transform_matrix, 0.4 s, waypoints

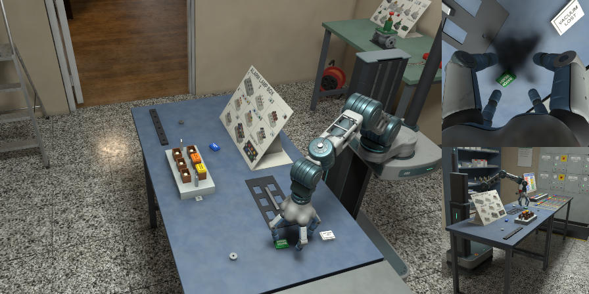R 335 -592 55, 0 0 -100, 99 -12 0, 89, tips 0 -55 158, 56 0 158, 0 53 158, -57 0 158. Base. Camera 1074 -1105 1045, -76 26 -60, 30 95 3
matrix: 0.117 0.993 0.002 0.335 0.993 -0.117 -0.004 -0.592 -0.003 0.002 -1.000 0.055; gripper: 0.089; thumb: 0.000 -0.055 0.158; index: 0.056 0.000 0.158; middle: 0.000 0.053 0.158; ring: -0.057 0.000 0.158
base: 0.000 0.000 0.000

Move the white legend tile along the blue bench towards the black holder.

matrix: 0.087 0.996 -0.001 0.343 0.996 -0.087 0.000 -0.461 0.000 -0.001 -1.000 0.050; gripper: 0.099; thumb: 0.000 -0.059 0.157; index: 0.060 0.000 0.158; middle: 0.000 0.059 0.158; ring: -0.060 0.000 0.158
